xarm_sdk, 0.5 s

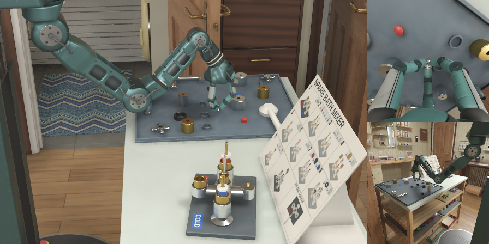R 579 110 55, -2 1 -100, -100 7 2, 11, tips 0 -13 152, 13 8 152, -12 7 152. Base. Camera 382 -1628 956, 4 87 -48, 100 -5 -1
arm.set_servo_cartesian([578.5, 110.1, 54.8, 178.9, 0.4, -93.8])
arm.set_gripper_position(64)
arm.move_thumb(0.0, -12.7, 152.2)
arm.move_index(13.1, 7.6, 152.2)
arm.move_middle(-12.0, 7.0, 152.2)
base.move(0.0, 0.0, 0.0)

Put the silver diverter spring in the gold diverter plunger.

arm.set_servo_cartesian([614.4, 3.0, 88.4, 178.4, -0.2, -107.4])
arm.set_gripper_position(0)
arm.move_thumb(0.0, -8.7, 150.5)
arm.move_index(7.1, 4.4, 149.4)
arm.move_middle(-6.4, 4.0, 149.5)
